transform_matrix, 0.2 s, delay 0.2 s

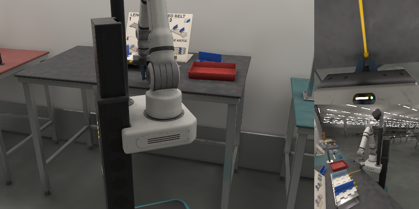R 82 387 31, 0 -1 -100, 83 -56 0, 12. Base. Camera -295 -1187 585, 24 88 -40, 96 -27 -2
matrix: 0.555 0.832 -0.002 0.082 0.832 -0.555 -0.011 0.387 -0.010 0.004 -1.000 0.031; gripper: 0.012
base: 0.000 0.000 0.000

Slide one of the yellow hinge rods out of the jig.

matrix: 0.555 0.832 -0.008 0.082 0.832 -0.555 -0.017 0.386 -0.019 0.003 -1.000 0.008; gripper: 0.026
